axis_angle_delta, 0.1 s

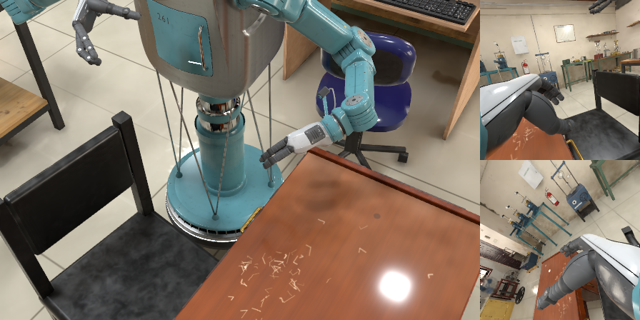R 455 117 539, 12 98 -14, 93 -16 -33, 96, tips 15 -12 123, 21 106 124, 4 106 125. L 311 397 223, 28 -61 -74, -91 7 -41, 47, tips 15 -16 124, 21 -78 125, 4 -78 125. Camera 1043 832 1110, -56 -40 -72, -56 83 -3

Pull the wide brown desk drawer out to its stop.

right position: 0.0 0.0 0.0
left position: 1.3 -1.2 -2.2; rotation: 0.68 0.05 -0.74 14.9; gripper: 4.8; thumb: 0.0 0.1 0.0; index: 0.0 -0.1 0.0; middle: 0.0 0.0 0.0
